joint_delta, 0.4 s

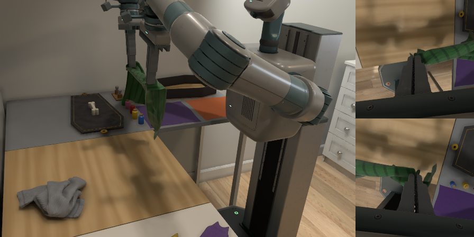R joints 126 50 -92 113 -55 94 -115, 472 -219 1087, 0 17 -98, 4 -98 -17, 3. L joints 114 18 -76 104 -62 94 -85, 467 -30 1090, 0 -17 -99, 4 -98 17, 2. Torso joints 556. Base. Camera 804 915 1423, -38 -82 -42, -92 40 6

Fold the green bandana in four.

R519526491515513507512497 L502480506495502495497498 T499 B500500500
